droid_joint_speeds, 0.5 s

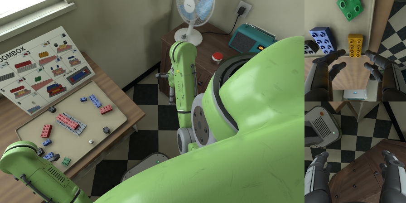R joints 27 -40 75 84 109 162 108, 359 -331 917, 3 1 -100, 89 -45 2, 126, tips 18 -74 147, 18 74 147, -18 74 147, -18 -74 147. L joints 17 -21 24 113 102 140 104, 336 376 844, -3 39 -92, -100 -8 0, 47, tips 18 32 147, 18 -32 146, -18 -31 147, -18 32 147. Torso joints 711. Base. Camera 85 -34 1538, 39 -25 -89, -54 -84 0

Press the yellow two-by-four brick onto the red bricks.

[0.00, 0.00, 0.00, 0.00, 0.00, 0.00, 0.00, 0.00, 0.000, 0.000, 0.000, 0.000, 0.000, 0.000, 0.000, 0.000, 0.000, 0.000, 0.000, 0.000, -0.01, 0.02, -0.04, -0.03, 0.03, -0.03, 0.06, 0.77, 0.000, -0.015, 0.000, 0.000, 0.013, 0.000, 0.000, 0.014, 0.000, 0.000, -0.014, 0.000, 0.000, 0.000, 0.000, 0.000]
